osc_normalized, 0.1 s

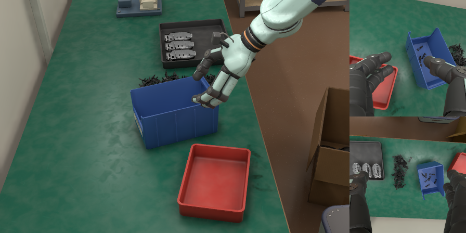R 653 -356 411, 0 0 -100, 0 100 0, 152, tips 0 -92 177, 15 90 178, -15 90 178. L 739 -58 236, 65 -14 -75, 3 -98 21, 64, tips 0 44 176, 15 -43 178, -15 -43 178. Camera 802 884 884, 1 -79 -62, -100 3 -5

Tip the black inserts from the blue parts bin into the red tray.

[0.000, 0.000, 0.000, 0.000, 0.000, 0.000, -1.00, 0.000, 0.000, 0.000, 0.000, 0.000, 0.000, 0.000, 0.000, 0.000, 0.016, -0.081, -0.050, -0.010, -0.036, 0.009, 0.12, 0.000, 0.000, 0.000, 0.000, 0.000, 0.000, 0.000, 0.000, 0.000]
